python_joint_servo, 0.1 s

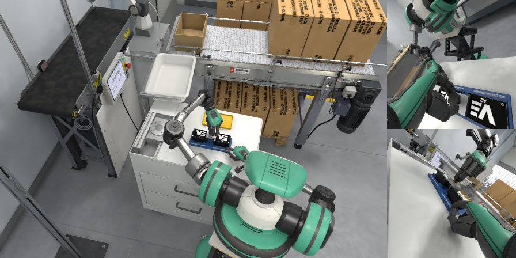R joints 67 8 -86 101 23 -49 44, 399 244 -2, 17 28 -94, 49 80 33, 0, tips 32 78 95, 29 110 121, 5 40 64, -10 37 58, -22 37 54. L joints 119 70 -116 77 132 -101 -115, 436 407 98, 0 0 -100, 53 85 0, 26, tips 14 -26 124, 24 -68 125, 6 -68 124, -10 -43 56, -22 -42 51. Torso joints 222. Base. Camera -559 -17 1433, 56 30 -77, 49 -87 1
right.servo_j([1.163, 0.137, -1.500, 1.757, 0.400, -0.850, 0.772])
right.gripper.move(0.000)
right.move_thumb(0.032, 0.078, 0.095)
right.move_index(0.029, 0.110, 0.121)
right.move_middle(0.005, 0.040, 0.064)
right.move_ring(-0.010, 0.037, 0.058)
right.move_little(-0.022, 0.037, 0.054)
left.servo_j([2.075, 1.220, -2.029, 1.338, 2.296, -1.769, -2.011])
left.gripper.move(0.026)
left.move_thumb(0.014, -0.026, 0.124)
left.move_index(0.024, -0.068, 0.125)
left.move_middle(0.006, -0.068, 0.124)
left.move_ring(-0.010, -0.043, 0.056)
left.move_little(-0.022, -0.042, 0.051)
torso.move(0.222)
base.move(0.000, 0.000, 0.000)

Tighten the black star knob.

right.servo_j([1.169, 0.134, -1.499, 1.760, 0.407, -0.861, 0.770])
right.move_thumb(0.033, 0.078, 0.095)
right.move_index(0.028, 0.106, 0.123)
right.move_middle(0.005, 0.040, 0.063)
left.servo_j([2.055, 1.099, -2.033, 1.286, 2.206, -1.942, -2.350])
left.gripper.move(0.011)
left.move_thumb(0.016, -0.052, 0.115)
left.move_index(0.022, -0.055, 0.122)
left.move_middle(0.005, -0.056, 0.120)
left.move_ring(-0.011, -0.042, 0.056)
left.move_little(-0.021, -0.041, 0.051)
torso.move(0.220)
